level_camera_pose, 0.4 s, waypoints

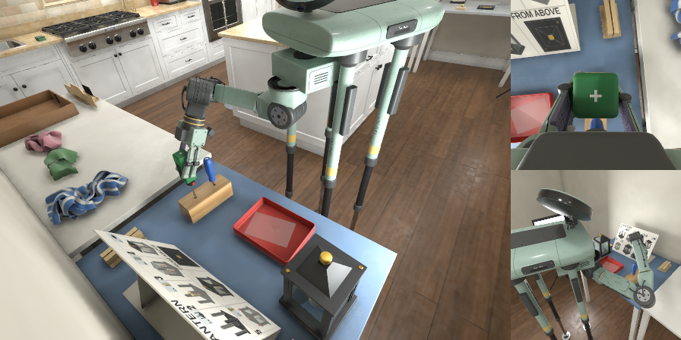R -265 534 633, -33 88 -34, -71 0 70, 41. Base. Camera 1505, -5 66 75, 100 7 0
R434634408467588466429500570041 B500500500

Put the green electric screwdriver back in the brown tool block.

R434644408467588466429500570032
